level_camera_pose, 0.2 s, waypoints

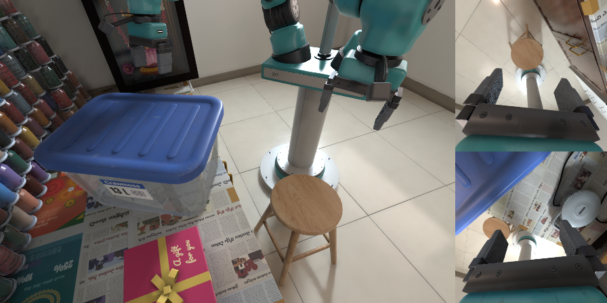R -229 245 613, -12 97 -19, -81 1 59, 94. L 224 272 374, -10 100 1, -84 -9 53, 94. Camera 1283, -5 70 72, 100 8 0
R443561403488597481419501559094 L556568344490600501416491553094

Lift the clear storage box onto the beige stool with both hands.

R430559401473587459421504561094 L549573344483599501416485552094
